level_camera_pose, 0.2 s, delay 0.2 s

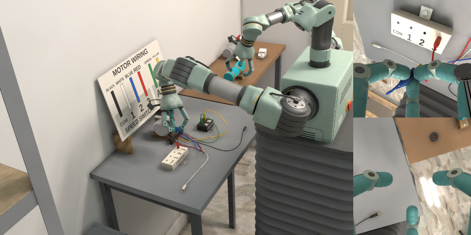R 202 886 1834, -23 94 25, 96 17 24, 60, tips 0 -37 139, 33 19 140, -33 19 139. L -86 953 1465, 11 88 -46, -20 47 86, 7, tips 0 11 132, 10 -5 132, -11 -5 132. Base. Camera 1076, -5 52 85, 100 9 0
R551722708477594525596517524060t500500500i500500500m500500500 L479738616511588454480547586007t500500500i500500500m500500500 B500500500

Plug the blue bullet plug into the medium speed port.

R550722708477594525596517524059 L475753613516583447476556579000i494501496m506501496
